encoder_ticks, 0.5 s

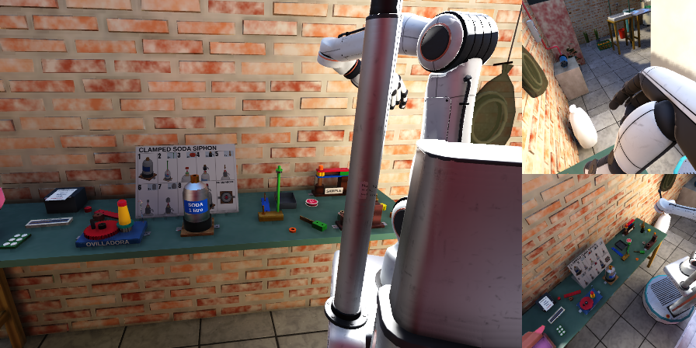R joints -34 -2 98 -94 114 120, 576 59 470, 69 -21 -70, -28 -96 1, 70, tips 22 3 177, 21 127 178, 9 62 106, -14 57 94, -30 55 85. Torso joints 470. Base. Camera -590 208 586, 91 24 -33, 25 -97 1
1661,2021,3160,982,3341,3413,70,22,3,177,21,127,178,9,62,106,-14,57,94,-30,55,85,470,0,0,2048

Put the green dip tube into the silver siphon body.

1636,1961,3197,1109,3206,3278,41,22,24,177,21,110,178,9,62,106,-14,58,94,-30,55,85,470,0,0,2048
